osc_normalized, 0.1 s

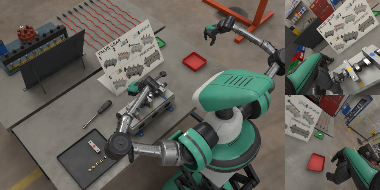R 472 -400 252, -1 0 -100, 97 -26 -1, 22, tips 15 21 124, 16 72 125, 6 44 74, -10 40 66, -21 39 60. L 462 140 206, -1 0 -100, -100 -6 1, 68, tips 15 10 124, 15 -103 125, 6 -43 74, -10 -40 66, -22 -39 60. Base. Camera -257 697 1404, 47 -38 -80, -65 -76 -2

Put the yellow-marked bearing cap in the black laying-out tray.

[0.000, 0.000, 0.000, 0.000, 0.000, 0.000, 0.54, 0.000, 0.000, 0.000, 0.000, 0.000, 0.000, 0.000, 0.000, 0.000, 0.000, 0.000, 0.000, 0.000, 0.000, 0.000, 0.001, -0.086, -0.017, 0.000, 0.000, 0.000, -0.41, 0.000, 0.000, 0.000, 0.000, 0.000, 0.000, 0.000, 0.000, 0.000, 0.000, 0.000, 0.000, 0.000, 0.000, 0.000, 0.000, 0.000, 0.000]
